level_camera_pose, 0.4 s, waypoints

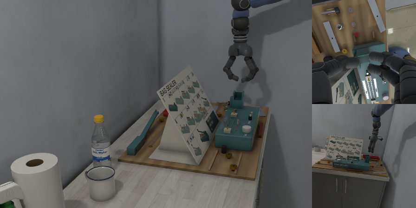R 375 466 1684, 4 100 -4, 83 -6 -55, 17, tips 0 -21 158, 15 19 160, -15 19 160. Base. Camera 657, -1 32 95, 100 3 0
R594616671504600496583494445017t500500500i500500500m500500500 B500500500

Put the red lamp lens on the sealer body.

R593636684505600502578498437017
